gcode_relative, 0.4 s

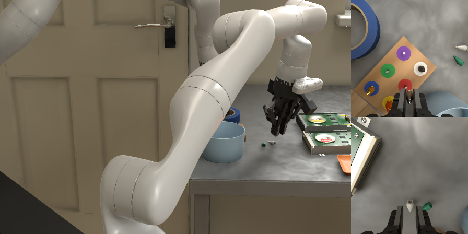R 738 -57 61, 2 19 -98, -99 12 0, 17. L 666 85 92, 18 -10 -98, 1 -99 10, 9. Camera -395 -948 633, 61 71 -36, 75 -66 -1

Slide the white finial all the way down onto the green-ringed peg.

T1 G91 G1 X-0.1 Y0.2 Z-0.8 A-0.6 B0.0 C0.1 S16.5
T2 G91 G1 X-0.7 Y1.1 Z-5.4 A4.6 B0.4 C0.0 S6.8
